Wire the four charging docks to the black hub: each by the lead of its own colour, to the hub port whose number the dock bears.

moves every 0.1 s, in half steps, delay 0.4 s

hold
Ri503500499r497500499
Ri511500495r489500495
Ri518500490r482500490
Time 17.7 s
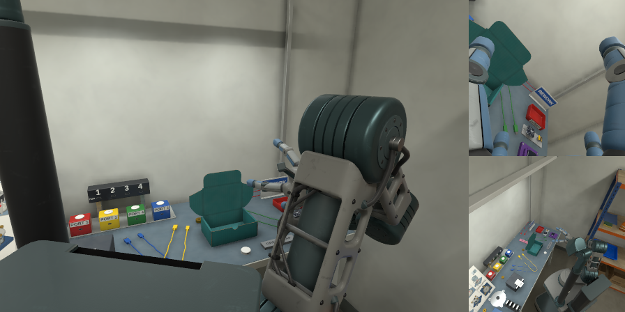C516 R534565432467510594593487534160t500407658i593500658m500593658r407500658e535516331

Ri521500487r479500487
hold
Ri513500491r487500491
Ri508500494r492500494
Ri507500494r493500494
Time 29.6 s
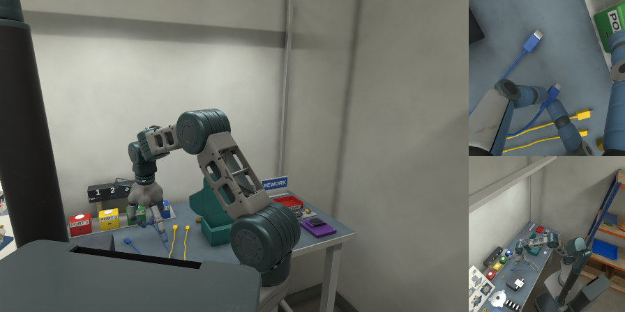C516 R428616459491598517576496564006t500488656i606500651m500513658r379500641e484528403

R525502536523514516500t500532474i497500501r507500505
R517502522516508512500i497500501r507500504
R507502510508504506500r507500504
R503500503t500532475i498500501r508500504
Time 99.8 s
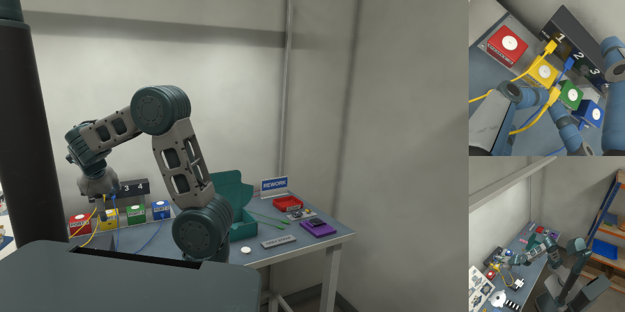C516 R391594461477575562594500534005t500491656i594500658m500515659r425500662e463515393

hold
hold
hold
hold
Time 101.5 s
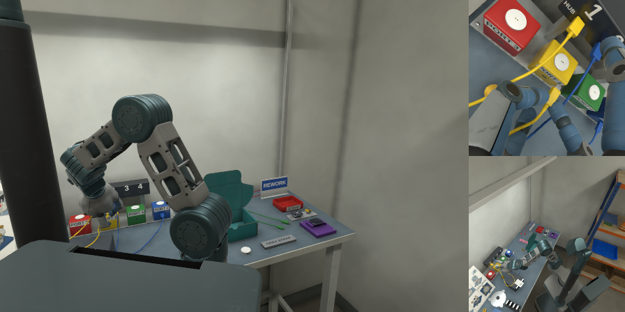C516 R391615462485579560594493532005t500491656i594500658m500515659r465500662e450522397

R498530507
R499518504
Rr507500496
hold
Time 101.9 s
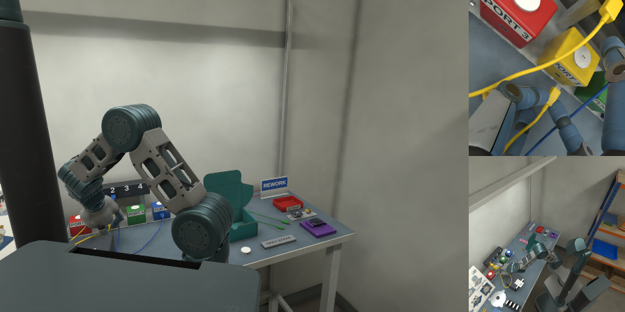C516 R391624463489580559594490531005t500491656i594500658m500515659r466500662e445526399

Rr505500496
R500500500500500500500r504500497
Rr501500499
Rr499500500
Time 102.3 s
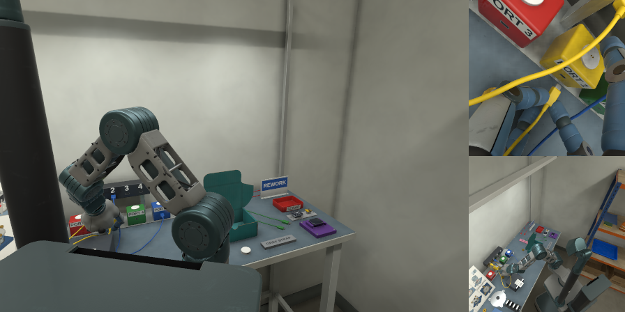C516 R391627463489580559594490531005t500491656i594500658m500515659r473500660e443527400

R497500505
R496502514
R494502516499500498500
R493500512
R496498507
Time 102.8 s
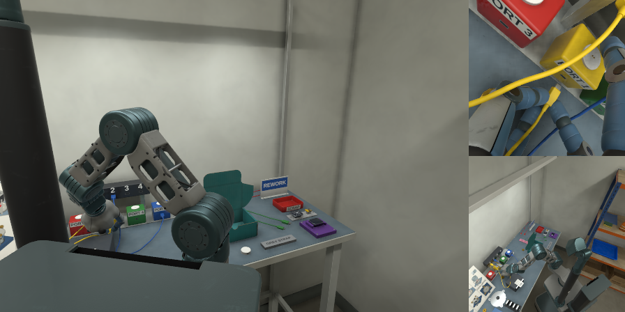C516 R391628464489580559594490531005t500491656i594500658m500515659r477500657e443528400

R498500507
R498500507
R498498507
R498498507
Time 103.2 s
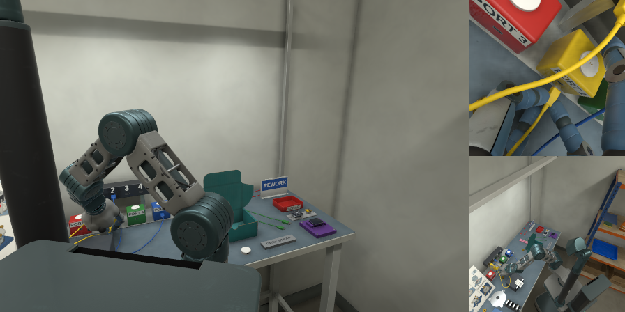C516 R390628466490580559594489531005t500491656i594500658m500515659r476500657e442529402

R498498507
R498498507
hold
hold
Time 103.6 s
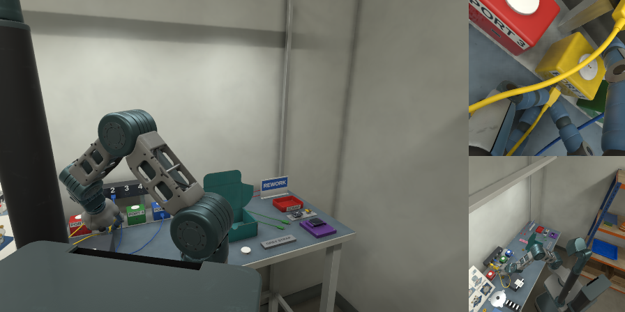C516 R389628467490580559594489531005t500491656i594500658m500515659r476500657e441529402

R497500511
R494500514
R493498519
R494498521
